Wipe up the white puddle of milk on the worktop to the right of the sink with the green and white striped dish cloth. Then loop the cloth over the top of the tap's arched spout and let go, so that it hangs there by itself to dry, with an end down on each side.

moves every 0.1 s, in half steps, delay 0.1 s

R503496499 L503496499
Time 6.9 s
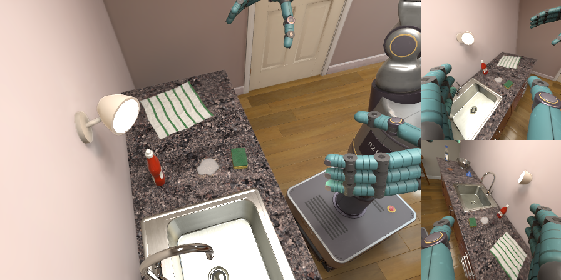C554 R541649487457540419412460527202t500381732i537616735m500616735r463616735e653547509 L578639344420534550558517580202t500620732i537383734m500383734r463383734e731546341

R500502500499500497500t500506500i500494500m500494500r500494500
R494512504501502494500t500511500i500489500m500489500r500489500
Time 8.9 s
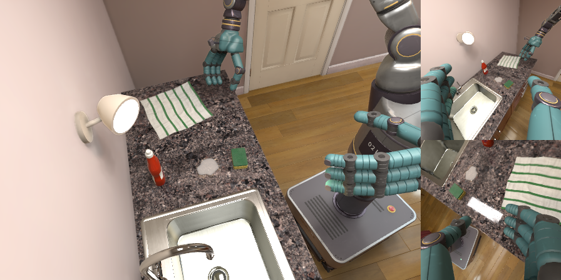C554 R503725500481584449431525567092t500431732i537551734m500551734r463551734e600578521 L578639345420534550557517580202t500620732i537383734m500383734r463383734e731546341

R436576495535522488500t500512500i500495500m500495500r500495500
R429568489537520494500t500512500
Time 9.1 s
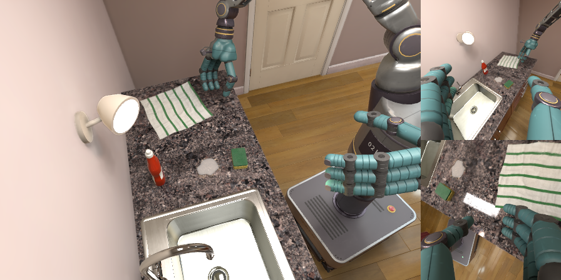C554 R496737500484590460439523576077t500439732i537545734m500545734r463545734e592582516 L578639345420534550557517580202t500620732i537383734m500383734r463383734e731546341

R425558485537520498500t500512500i500498500m500498500r500498500
R424546482535518502500t500502500i500498500m500498500r500498500
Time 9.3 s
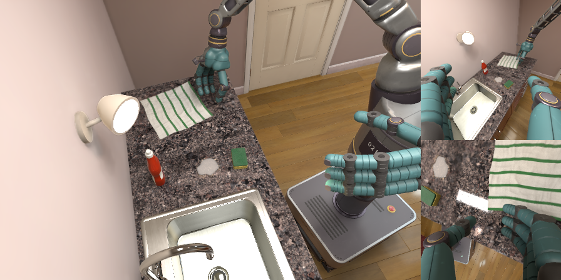C554 R489744499485594471445516582069t500446732i537543734m500543734r463543734e585586508 L578639345420534550557517580202t500620732i537383734m500383734r463383734e732546341

R436530484530516503500t500508498i500495499m500495499r500495499
R455518487522510504500t500504500i500500501m500500501r500500501
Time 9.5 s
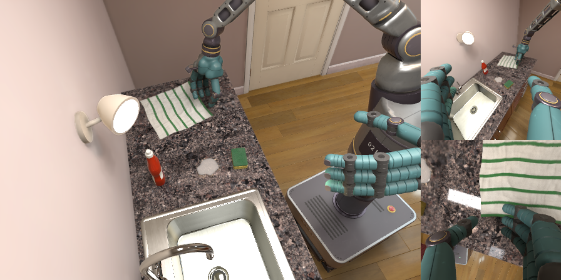C554 R481749498484597482450508586065t500449732i537542734m500542734r463542734e578590498 L578639344420534550557517580202t500620732i537383734m500383734r463383734e732546341

R478506496515506505500t500506499i500498500m500498500r500498500
R492498498t500511498i500496499m500496499r500496499
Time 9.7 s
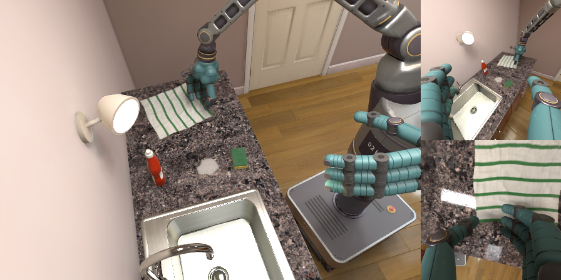C554 R477751497483598488453503588060t500453731i537541735m500541735r463541735e575593491 L578639344420534550557517580202t500620732i537383734m500383734r463383734e732546341

R502494501t500501501i500501500m500501500r500501500
Rt500499501i500503500m500503500r500503500
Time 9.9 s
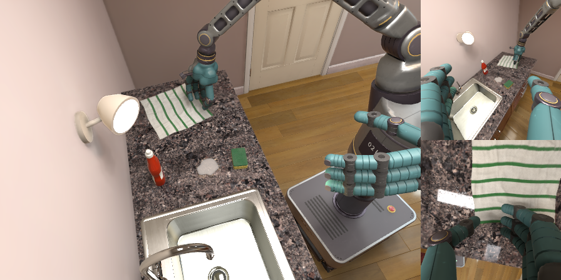C554 R476751497482598490454500589052t500458730i537539734m500539734r463539734e574593488 L578639344420534550557517580202t500620732i537383734m500383734r463383734e732546341

hold
R501496498
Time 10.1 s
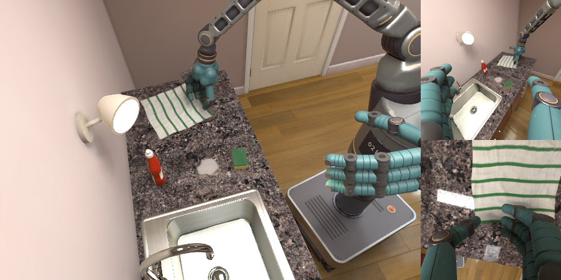C554 R476751497482598490453500589057t500456732i537541734m500541734r463541734e574593488 L578639344420534550557517580202t500620732i537383734m500383734r463383734e732546341

hold
R503494499
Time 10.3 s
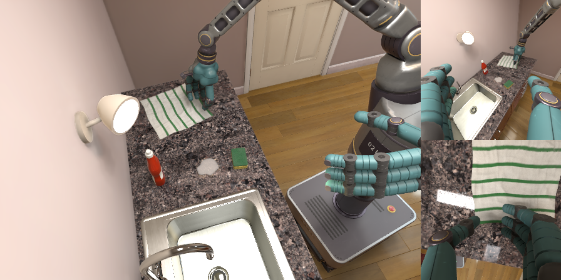C554 R476751497481598490454500589059t500455732i537543734m500543734r463543734e574593488 L578639344420534550558517580202t500620732i537383734m500383734r463383734e732546341

R505492498
hold
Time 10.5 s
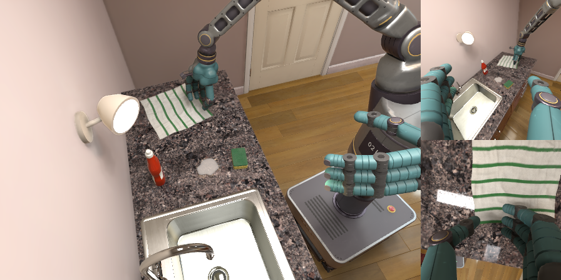C554 R476751497481598490454500589059t500455732i537543734m500543734r463543734e574593488 L578639345420534550558517580202t500620732i537383734m500383734r463383734e731546341

hold
hold
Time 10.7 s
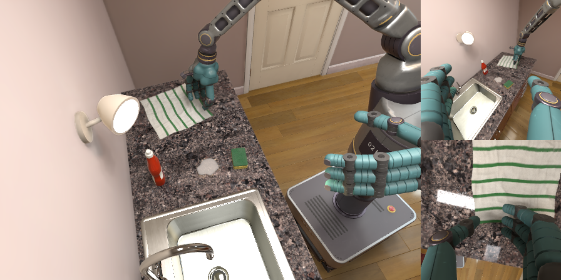C554 R476751497481598490454500589059t500455732i537543734m500543734r463543734e575592488 L578639345420534550558517580202t500620732i537383734m500383734r463383734e731546341

R500504500503500495500
R496516498505500489500
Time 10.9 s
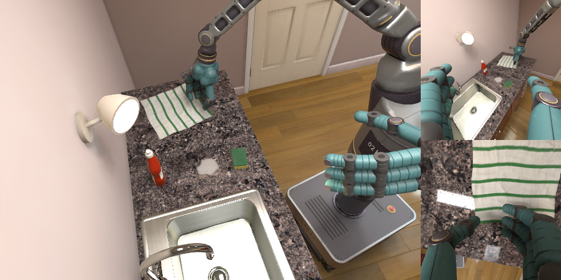C554 R476751497481598491454500589059t500455732i537543734m500543734r463543734e575592488 L578639345420534550558517580202t500620732i537383734m500383734r463383734e731546341

R492532494509498482500
R487544494513498478500
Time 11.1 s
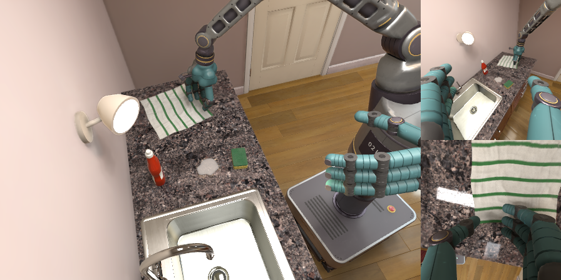C554 R476753497486599492453500588059t500455732i537543734m500543734r463543734e573595485 L578639345420534550557517580202t500620732i537383734m500383734r463383734e732546341

R490544493512500479500
R494538495512500486500
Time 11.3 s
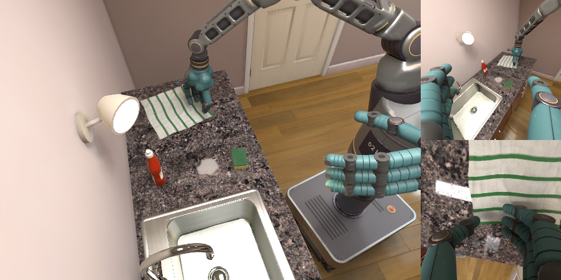C554 R475758496495600496453501588059t500455732i537543734m500543734r463543734e568602481 L578639345420534550557517580202t500620732i537383734m500383734r463383734e732546341

R499528497
R501522498503498499500
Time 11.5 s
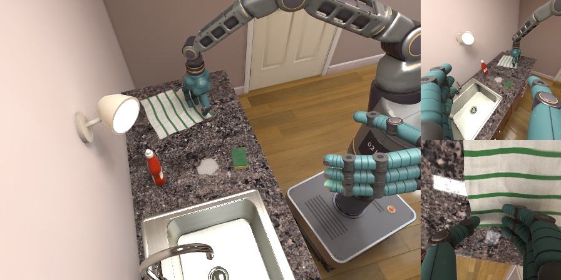C554 R474762496499600499453501588059t500455732i537543734m500543734r463543734e564610477 L578639345420534550557517580202t500620732i537383734m500383734r463383734e732546341

R502516501502500501500
R503514499
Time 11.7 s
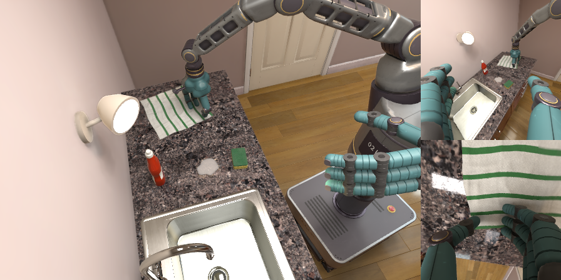C554 R474765496500600500453500588059t500455732i537543734m500543734r463543734e563612476 L578639345420534550557517580202t500620732i537383734m500383734r463383734e732546342

hold
hold
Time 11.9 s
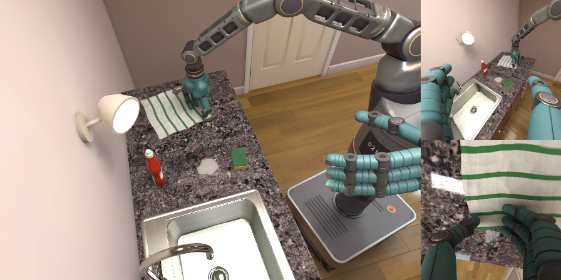C554 R474766496500600500453500588059t500455732i537543734m500543734r463543734e562613476 L579639344420534550557517580202t500620732i537383734m500383734r463383734e732546342

hold
R503502499t500499500
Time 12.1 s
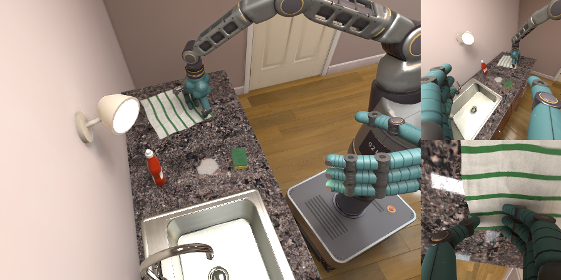C554 R474766496500600500453500588059t500456732i537543734m500543734r463543734e562613476 L579639344420534550557517580202t500620732i537383734m500383734r463383734e732546341

R503500499t500502500i500498500m500498500r500498500
Rt500504500i500496500m500495500r500495500
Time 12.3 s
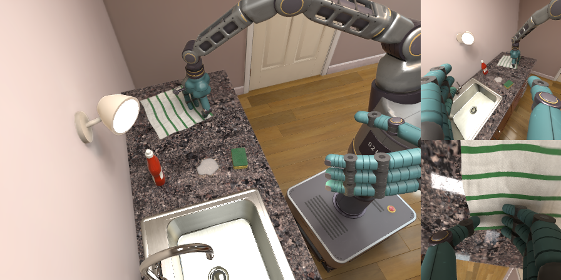C554 R474766496500600500453500588059t500455732i537543734m500543734r463543734e562613476 L578639344420534550558517580202t500620732i537383734m500383734r463383734e731546341

hold
Rt500504500i500496500m500496500r500495500
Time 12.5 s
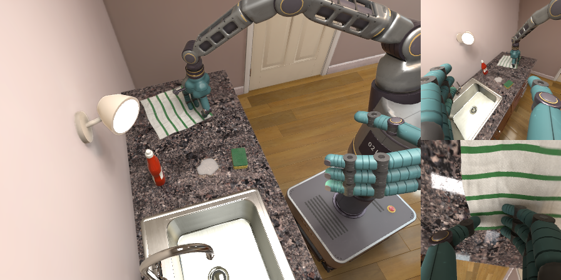C554 R474766496500600500453500588054t500457731i537541734m500540734r463540734e562613476 L578639344420534550558517580202t500620732i537383734m500383734r463383734e731546341

R503498499t500504500i500496500m500496500r500496500
Rm500496500r500496500
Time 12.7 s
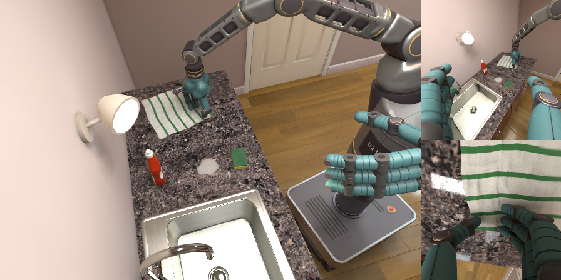C554 R474766496500600500453500588050t500459731i537539734m500538734r463537734e562613476 L578639344420534550558517580202t500620732i537383734m500383734r463383734e731546341

Rt500504500i500496500m500496500r500496500
Rm500496500r500496500
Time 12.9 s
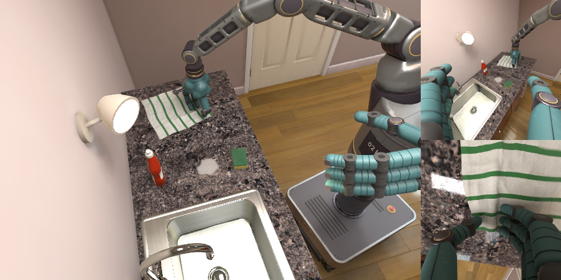C554 R474766496500600500453500588046t500461731i537537734m500535734r463535734e562613476 L578639345420534550558517580202t500620732i537383734m500383734r463383734e732546341

Rt500504500i500496500m500496500r500496500
Rm500496500r500496500
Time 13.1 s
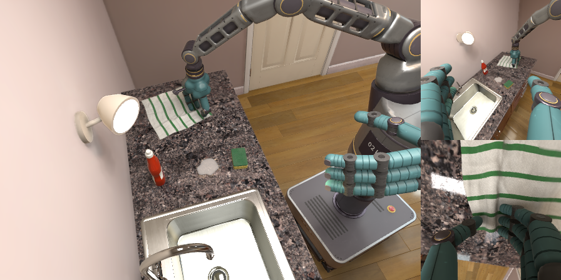C554 R474766496500600500453500588042t500463731i537535734m500533734r463533734e562613476 L578639345420534550558517580202t500620732i537383734m500383734r463383734e732546341

Rt500503500i500497500m500496500r500496500
Rt500503500i500497500m500496500r500496500
